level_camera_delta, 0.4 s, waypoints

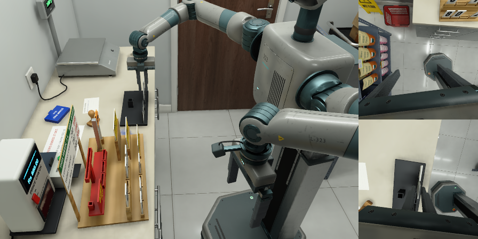R -173 848 1250, 0 100 0, 100 0 6, 20. L 171 653 457, 0 100 0, -27 0 96, 128. Base. Camera 937, 1 64 77, 100 -1 0

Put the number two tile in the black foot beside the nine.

R502462451500499500500 L500500500500500500500 B500500500
